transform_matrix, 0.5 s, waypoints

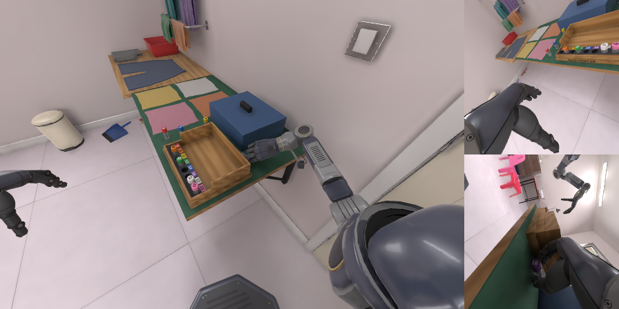R 548 -245 21, 53 44 -73, -34 90 29, 31, tips 15 24 124, 24 70 126, 6 70 125, -10 40 66, -21 39 60. L 420 339 193, 0 0 -100, -96 29 0, 96, tips 15 12 123, 21 -106 124, 4 -106 125, -13 -107 122, -28 -104 102. Base. Camera 109 -25 557, 66 -21 -72, -31 -95 0
right matrix: -0.780 -0.338 0.527 0.548 -0.093 0.895 0.436 -0.245 -0.619 0.291 -0.729 0.021; gripper: 0.031; thumb: 0.015 0.024 0.124; index: 0.024 0.070 0.126; middle: 0.006 0.070 0.125; ring: -0.010 0.040 0.066; little: -0.021 0.039 0.060
left matrix: -0.291 -0.957 -0.003 0.420 -0.957 0.291 -0.005 0.339 0.006 0.001 -1.000 0.193; gripper: 0.096; thumb: 0.015 0.012 0.123; index: 0.021 -0.106 0.124; middle: 0.004 -0.106 0.125; ring: -0.013 -0.107 0.122; little: -0.028 -0.104 0.102
base: 0.000 0.000 0.000

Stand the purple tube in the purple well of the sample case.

right matrix: -0.780 -0.338 0.527 0.547 -0.101 0.899 0.427 -0.246 -0.617 0.280 -0.735 0.020; gripper: 0.021; thumb: 0.015 0.029 0.124; index: 0.024 0.063 0.125; middle: 0.006 0.066 0.125
left matrix: -0.291 -0.957 -0.003 0.420 -0.957 0.291 -0.005 0.339 0.005 0.001 -1.000 0.193
